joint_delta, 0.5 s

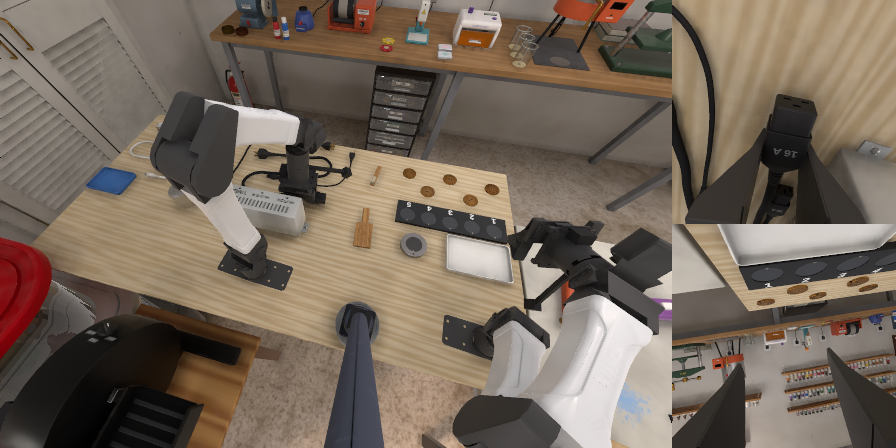R joints -31 -59 152 31 52 -24, 279 -326 128, 87 19 -45, -22 98 -2, 75. L joints 12 1 125 57 96 113, 316 225 28, -1 11 -99, -98 -19 -1, 32. Camera -96 20 629, 49 15 -86, 30 -95 0

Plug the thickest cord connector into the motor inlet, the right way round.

L591390413633630480490
